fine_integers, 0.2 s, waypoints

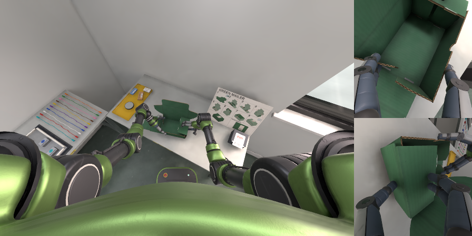R 489 -77 86, 17 69 -70, 17 68 71, 63, tips 0 -42 146, 12 38 147, -12 38 147. L 509 109 74, 8 -59 -80, -98 -18 3, 126, tips 0 75 146, 12 -74 147, -12 -74 147. Base. Head 0 62. Camera 96 -2 992, 47 0 -88, 0 -100 0
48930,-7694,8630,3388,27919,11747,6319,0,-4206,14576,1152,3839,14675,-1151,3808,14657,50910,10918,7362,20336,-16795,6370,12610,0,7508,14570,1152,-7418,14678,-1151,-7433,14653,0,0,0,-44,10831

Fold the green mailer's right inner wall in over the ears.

49216,-7288,8495,3348,28091,11456,4784,0,-3462,14576,1152,3761,14680,-1152,3749,14661,50416,10677,6799,20183,-16502,6010,11741,0,7407,14570,1152,-7168,14528,-1152,-5433,14953,4,7,1,-39,10831
